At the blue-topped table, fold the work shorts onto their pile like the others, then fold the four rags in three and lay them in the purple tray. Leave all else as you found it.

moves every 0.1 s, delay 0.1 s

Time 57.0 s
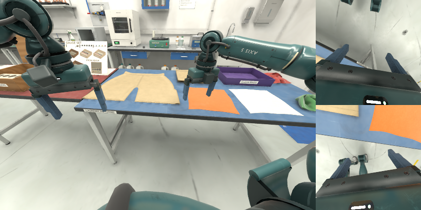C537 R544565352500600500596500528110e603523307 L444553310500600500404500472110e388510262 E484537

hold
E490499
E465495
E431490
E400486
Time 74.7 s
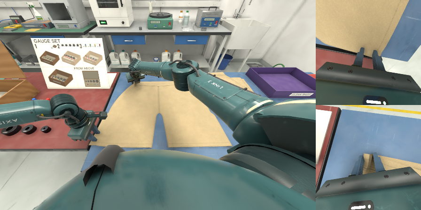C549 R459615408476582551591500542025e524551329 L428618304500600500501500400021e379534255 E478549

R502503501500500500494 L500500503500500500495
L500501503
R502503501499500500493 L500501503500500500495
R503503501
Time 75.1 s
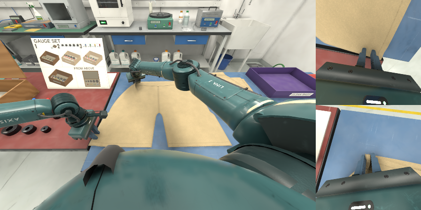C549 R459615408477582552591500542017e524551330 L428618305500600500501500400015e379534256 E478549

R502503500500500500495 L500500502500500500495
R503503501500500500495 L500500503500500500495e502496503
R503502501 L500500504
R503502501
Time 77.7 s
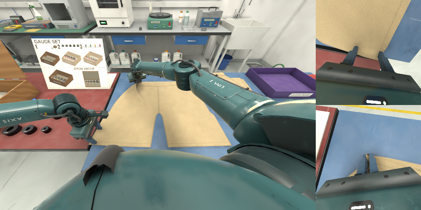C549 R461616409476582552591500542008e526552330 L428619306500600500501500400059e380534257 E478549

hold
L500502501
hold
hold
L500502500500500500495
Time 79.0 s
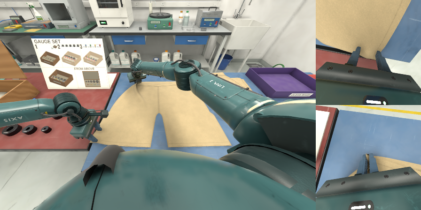C549 R461616409476582552591500542008e526552330 L428619306500600499501499400045e380534257 E478549

hold
L499502500500500500497
hold
hold
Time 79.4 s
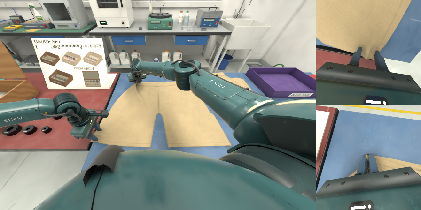C549 R461616409476582552591500542008e526552330 L428618306500600500501500400038e380534257 E478549

L500502500500500500497
L500502501
L500502501500500500495
hold
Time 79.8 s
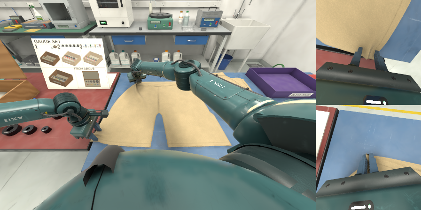C549 R461616409476582552591500542008e526552330 L428618306500600500501500400035e380534257 E478549

L499502501500500500497
hold
hold
L500502500500499500497
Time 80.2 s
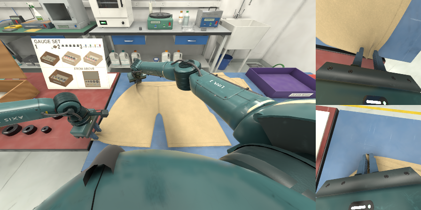C549 R461616409476582551591500542008e526552330 L428618307500600500500500400028e380534257 E478549

hold
hold
L500502500500500500494
hold
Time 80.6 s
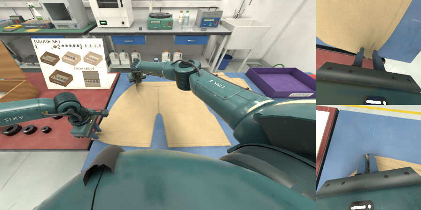C549 R461616409476582551591500542008e526552330 L428618307500600500501500400025e380534257 E478549

L499502501500500500495
hold
hold
L500503500500500500497
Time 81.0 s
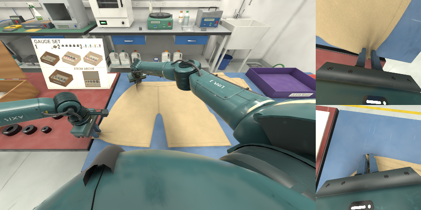C549 R461616409476582551591500542008e526552330 L428618307500600500501500400016e380534257 E478549

L500503500500500500494
hold
L499503500499500500494
L499503500499500500494
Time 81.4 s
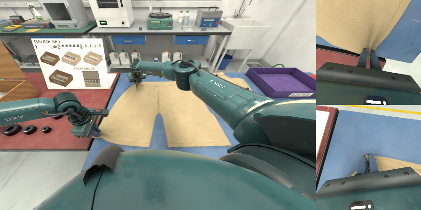C549 R461616409476582551591500542008e526552330 L428618308500600501501501400011e380534257 E478549

hold
L499502500
hold
L499502499499500501490
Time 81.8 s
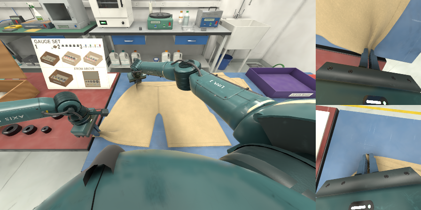C549 R461616409476582551591500542008e526552330 L428618308501600500501500400005e380534258 E478549

hold
hold
R502498501 L501491499
R502493500 L503480499
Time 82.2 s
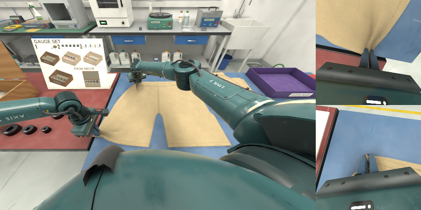C549 R461616409476582551591500542008e526552330 L428618308500600500501500400004e380534258 E478549

R503489500 L503474499
R503489500 L504473498500500500500
R502490500 L506473498
R502491501 L509472499e503484500
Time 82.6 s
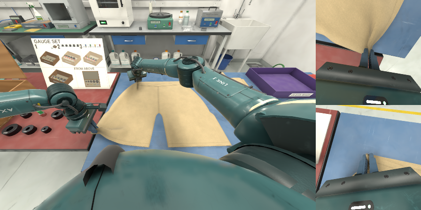C549 R462613408476583551591500542008e528549331 L429610308500600500501500400004e380530256 E478549

R503491501 L511471498e504483501
R502491500 L511471498e504484501
R502491500 L510472498
R503493500 L511473498
